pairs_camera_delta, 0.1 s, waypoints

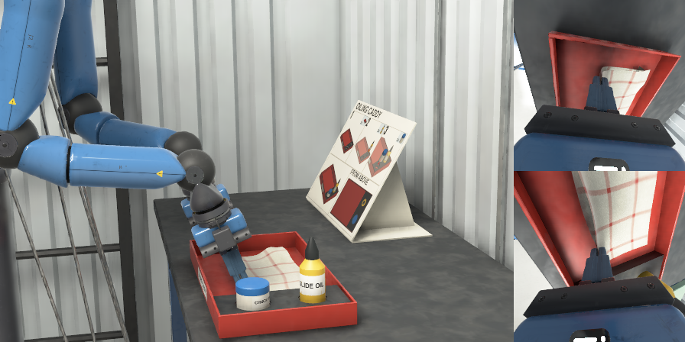R -29 198 1527, 37 89 26, 91 -40 9, 2. L -66 157 1722, 37 89 26, 91 -40 9, 2. Base. Camera 557, -3 -98 -21

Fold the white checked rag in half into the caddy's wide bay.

R: position x=-9 y=+5 z=-2 rotation rx=+0.0 ry=+0.0 rz=+0.1 | L: position x=-9 y=+5 z=-2 rotation rx=-0.1 ry=+0.0 rz=+0.2 grip=-1 | base forward=+0 left=+0 turn_left=+0.0
